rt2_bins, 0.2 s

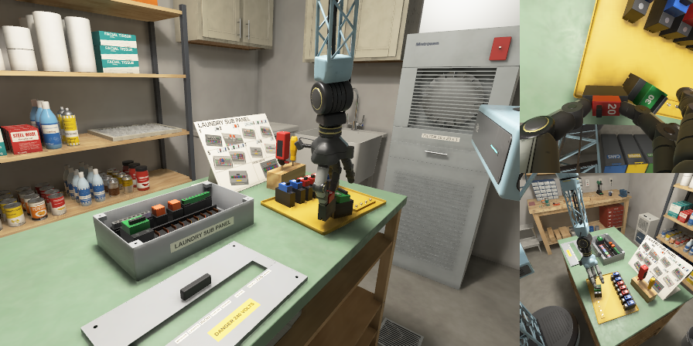R 478 -169 109, -1 -16 -99, -8 -98 16, 40, tips 0 -35 176, 30 108 170, 0 28 176, -30 108 169. Camera 252 626 424, 47 -82 -31, -86 -50 1

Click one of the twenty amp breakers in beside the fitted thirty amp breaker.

0 128 127 129 128 128 128 214 128 128 128 128 124 130 128 128 128 128 124 130
